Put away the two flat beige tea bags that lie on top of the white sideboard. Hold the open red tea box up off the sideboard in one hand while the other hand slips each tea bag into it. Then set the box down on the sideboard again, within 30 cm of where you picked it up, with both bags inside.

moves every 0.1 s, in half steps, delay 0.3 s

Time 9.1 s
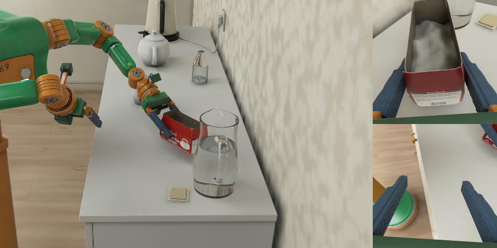C527 R441657560524562575596499471080e376625511 L499684600555545430421500438065e433633673

R523514484525538485500 L454494475500536500500
R516510489519528487500 L456494473500536500500
R508506491510518492500 L458494474500534500500
L460494474500534500500
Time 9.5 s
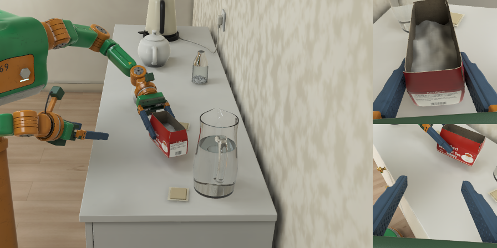C527 R447661556555540574580500440080e363637508 L489683595534544417407500462065e431636672

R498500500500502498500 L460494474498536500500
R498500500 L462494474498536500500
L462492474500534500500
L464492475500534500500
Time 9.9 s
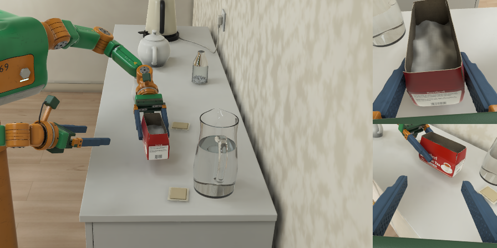C527 R449662555562534570575500434080e360639508 L481682589510544411401500489065e436637670

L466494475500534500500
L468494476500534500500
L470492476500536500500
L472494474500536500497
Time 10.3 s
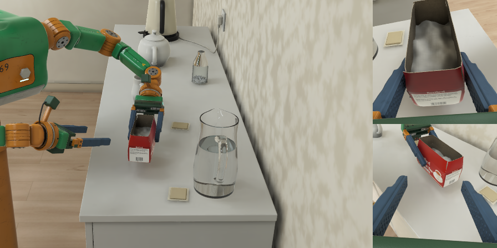C527 R449662555562534570575499434080e360640508 L473681583486544411401500516065e442637665

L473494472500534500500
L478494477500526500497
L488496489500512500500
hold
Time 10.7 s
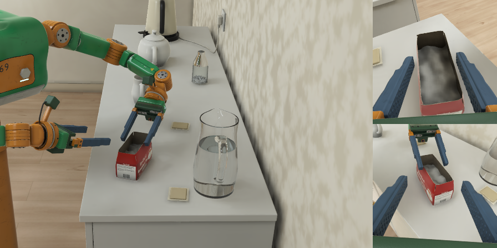C527 R449662555562534570575499434080e360640508 L468680578462544418409500542061e448643655

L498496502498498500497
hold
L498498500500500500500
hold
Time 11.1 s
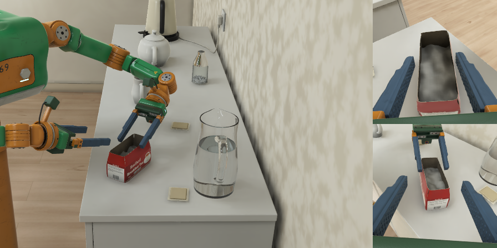C527 R449662555562534570575499434080e360639508 L467680576458544421412500547060e449644652

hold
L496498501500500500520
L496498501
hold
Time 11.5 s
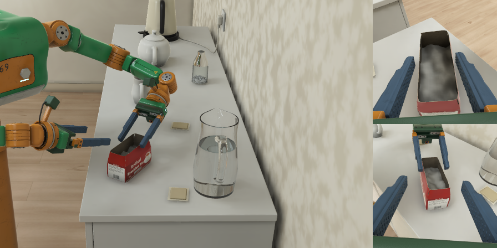C527 R449662555562534570575500434080e360640508 L467680576458544421412500547060e450644652

hold
hold
hold
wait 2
L499494506
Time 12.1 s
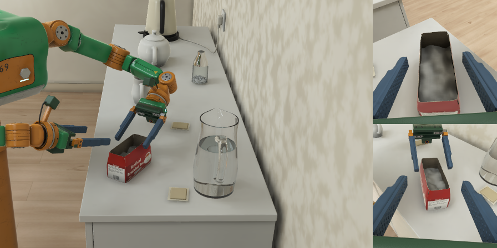C527 R449662555562534570575500434080e360640508 L467680576458544421412500547080e450644652

R498500502 L504486513
R501506506498498500500 L510476524
R508512512498496502500 L514466533
R518522522495492505500 L517458540
R527534530493490507500 L520456545
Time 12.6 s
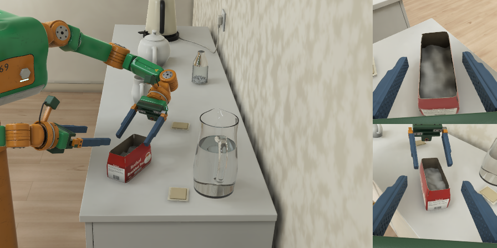C527 R449663555562534571575499434080e361640509 L468677579458544421412500547080e450642653

R530538534493488507500 L521460539500496500500
R528536532493490505500 L519470528500488498500
R520526524493492503500 L518484514502480498500
R509516516495496503500 L516496501502474498500
